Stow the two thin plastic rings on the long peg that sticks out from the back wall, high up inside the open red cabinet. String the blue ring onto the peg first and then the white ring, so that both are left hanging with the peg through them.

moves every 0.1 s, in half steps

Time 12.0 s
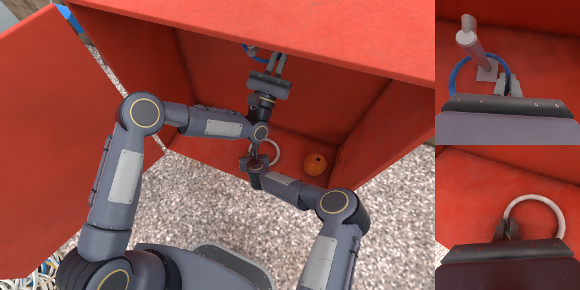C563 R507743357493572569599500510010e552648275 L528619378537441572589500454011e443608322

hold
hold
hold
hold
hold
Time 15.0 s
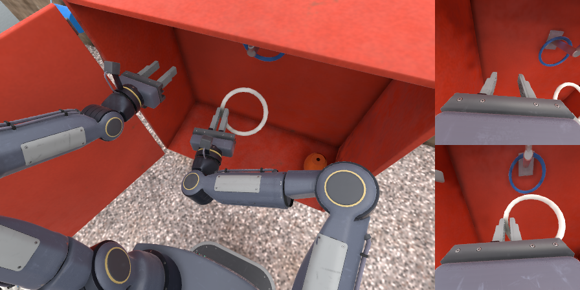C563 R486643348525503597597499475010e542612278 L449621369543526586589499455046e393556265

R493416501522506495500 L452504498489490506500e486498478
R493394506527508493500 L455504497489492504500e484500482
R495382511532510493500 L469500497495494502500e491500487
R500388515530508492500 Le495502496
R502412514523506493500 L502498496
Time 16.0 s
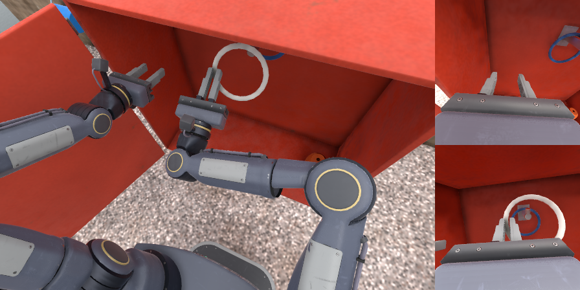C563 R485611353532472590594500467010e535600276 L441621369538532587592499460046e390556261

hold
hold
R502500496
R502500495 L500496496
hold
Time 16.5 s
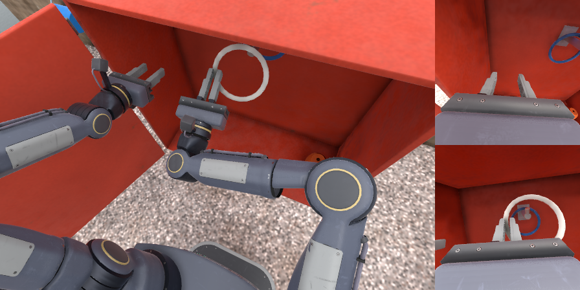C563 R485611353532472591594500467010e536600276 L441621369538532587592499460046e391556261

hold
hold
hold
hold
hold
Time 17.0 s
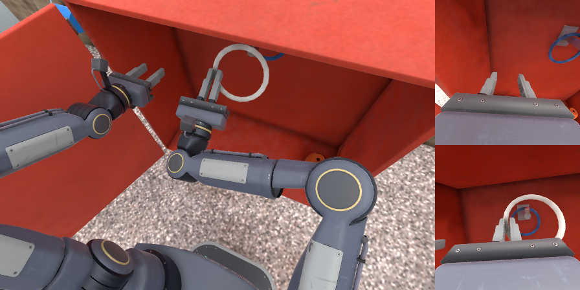C563 R485611353532472590594500467010e536600276 L441621369538532587592499460046e391556261

hold
hold
R509498513505500498500
R516496532512502497500
R524498548519502493500 L502498496
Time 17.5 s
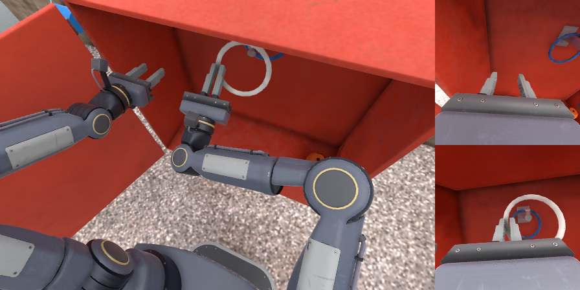C563 R487611358532466588594500466010e536602277 L441621368538532587592499460046e391556261

R528498559522502490500
R533502563524502491500
R533506563524502491500
R532516561524502491500
R528524554521502492500
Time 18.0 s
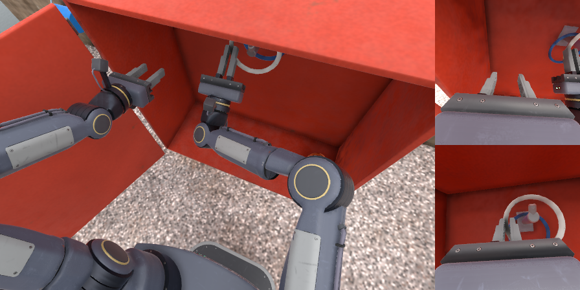C563 R496613375530445578593500464010e532612281 L441621368538532587592499460046e391556261

R519530540516502494500
R513532525511502496500
R506530511505500498500
R504522502
R503512497
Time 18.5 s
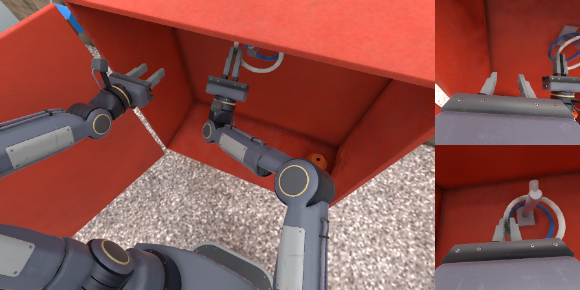C563 R498621381529439574593500463010e527622284 L441621368538532587592499460046e391556261

hold
hold
R501500498500500500536
hold
hold
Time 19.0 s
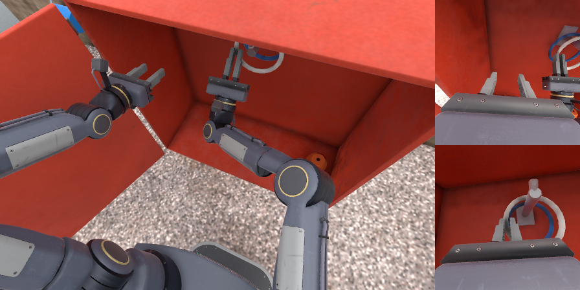C563 R498621381529439574593499463018e527622284 L441621368538532587592499460046e391556261

hold
hold
R502496496
R501496494
R498500486497500501500
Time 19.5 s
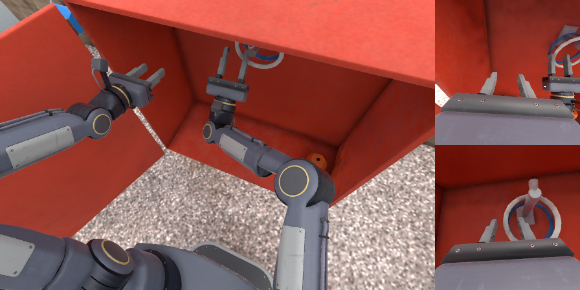C563 R498621380529440574593499463046e528622284 L441621368538532587592499460046e391556261

R492502474494500504500
R485504460489500506500
R479506451484500506500e512470492
R475504440479500508500
R472502432473500512500
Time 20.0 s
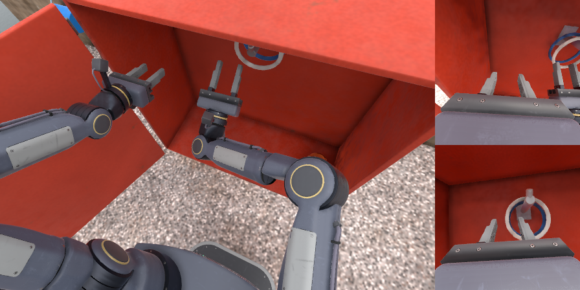C563 R492623368532454582593500463046e531616282 L441621368538532587592499460046e391556261

R476500432470500513500
R478498437467500514500
R479494440466500513500
R480490443466500513500
R483490446467500514500
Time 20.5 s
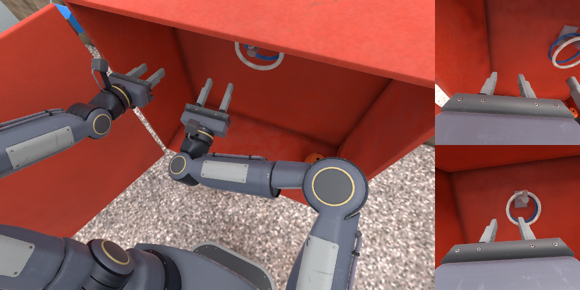C563 R486622352536485592593500464046e536607279 L441621368538532587592499460046e391556261

R486490450470500513500
R490492460475498511500
R492492470481498507500
R497496483
hold
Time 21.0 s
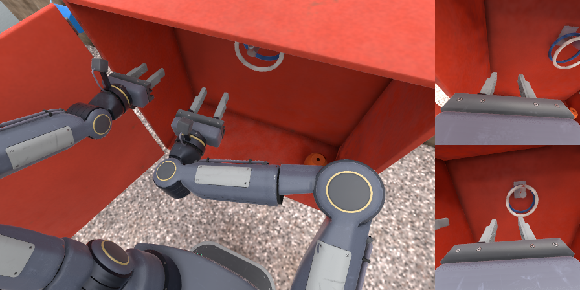C563 R483621345535503594594500465046e538602276 L441621368538532587592499460046e391556261

hold
hold
hold
hold
hold
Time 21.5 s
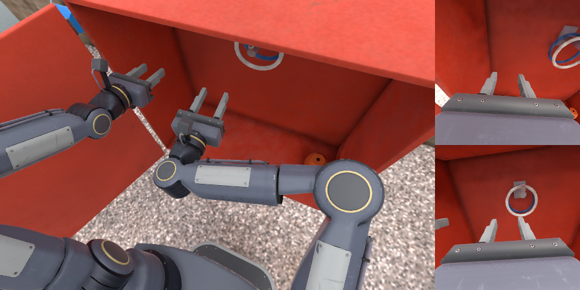C563 R483621345535503594594500465046e538602276 L441621368538532587592499460046e391556261

hold
hold
hold
hold
hold
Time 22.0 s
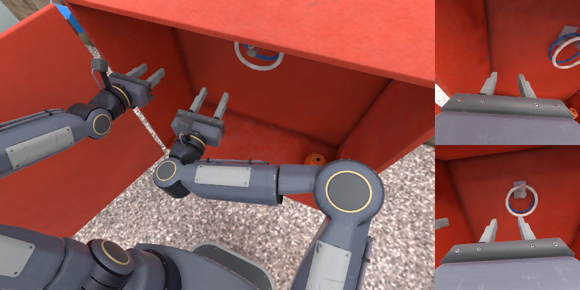C563 R483621345535502594594500465046e538602276 L441621368538532587592499460046e391556261

hold
hold
hold
hold
hold
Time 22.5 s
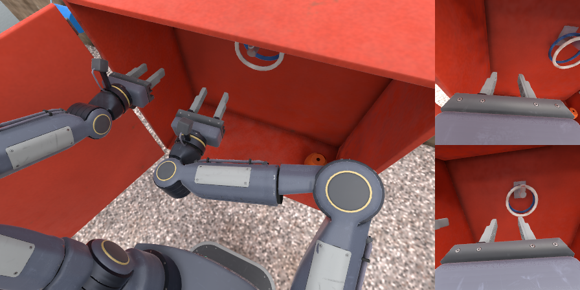C563 R483621345535502594594500465046e538602276 L441621368538532587592499460046e391556261

done
